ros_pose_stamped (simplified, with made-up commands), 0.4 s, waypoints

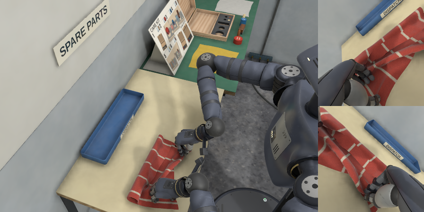R 430 -63 19, 1 0 -100, 99 -16 1, 0, tips 15 39 125, 21 50 125, 4 48 126, -13 46 122, -28 49 109. L 476 138 23, 1 0 -100, -96 27 -1, 34, tips 15 -22 125, 21 -71 125, 4 -71 125, -13 -71 122, -28 -74 110. Base. Camera 437 611 1015, 10 -68 -73, -99 -14 0
right_pose: {position: {x: 0.4297, y: -0.0628, z: 0.0194}, orientation: {x: 0.763, y: 0.647, z: 0.003, w: 0.003}}
right_gripper: {position: 0.0000}
right_thumb: {thumb_x: 0.0147, thumb_y: 0.0392, thumb_z: 0.1255}
right_index: {index_x: 0.0214, index_y: 0.0498, index_z: 0.1255}
right_middle: {middle_x: 0.0038, middle_y: 0.0481, middle_z: 0.1261}
right_ring: {ring_x: -0.0127, ring_y: 0.0465, ring_z: 0.1218}
right_little: {little_x: -0.0276, little_y: 0.0489, little_z: 0.1091}
left_pose: {position: {x: 0.4758, y: 0.1376, z: 0.0230}, orientation: {x: -0.605, y: 0.796, z: -0.003, w: 0.001}}
left_gripper: {position: 0.0342}
left_thumb: {thumb_x: 0.0151, thumb_y: -0.0221, thumb_z: 0.1246}
left_index: {index_x: 0.0206, index_y: -0.0714, index_z: 0.1254}
left_middle: {middle_x: 0.0038, middle_y: -0.0711, middle_z: 0.1254}
left_ring: {ring_x: -0.0129, ring_y: -0.0715, ring_z: 0.1220}
left_little: {little_x: -0.0280, little_y: -0.0735, little_z: 0.1096}
base: {forward: 0.0000, left: 0.0000, turn_left: 0.000}

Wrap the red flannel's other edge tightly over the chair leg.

right_pose: {position: {x: 0.4295, y: -0.0626, z: 0.0194}, orientation: {x: 0.763, y: 0.647, z: 0.003, w: 0.003}}
right_gripper: {position: 0.0004}
right_thumb: {thumb_x: 0.0168, thumb_y: 0.0577, thumb_z: 0.1191}
right_index: {index_x: 0.0201, index_y: 0.0400, index_z: 0.1219}
right_middle: {middle_x: 0.0044, middle_y: 0.0429, middle_z: 0.1236}
right_ring: {ring_x: -0.0127, ring_y: 0.0464, ring_z: 0.1218}
right_little: {little_x: -0.0280, little_y: 0.0494, little_z: 0.1091}
left_pose: {position: {x: 0.4787, y: 0.1362, z: 0.0110}, orientation: {x: -0.605, y: 0.796, z: -0.004, w: 0.002}}
left_gripper: {position: 0.0232}
left_thumb: {thumb_x: 0.0151, thumb_y: -0.0276, thumb_z: 0.1246}
left_index: {index_x: 0.0206, index_y: -0.0669, index_z: 0.1254}
left_middle: {middle_x: 0.0038, middle_y: -0.0661, middle_z: 0.1254}
left_ring: {ring_x: -0.0129, ring_y: -0.0650, ring_z: 0.1220}
left_little: {little_x: -0.0280, little_y: -0.0690, little_z: 0.1096}
base: {forward: -0.0001, left: 0.0000, turn_left: 0.000}
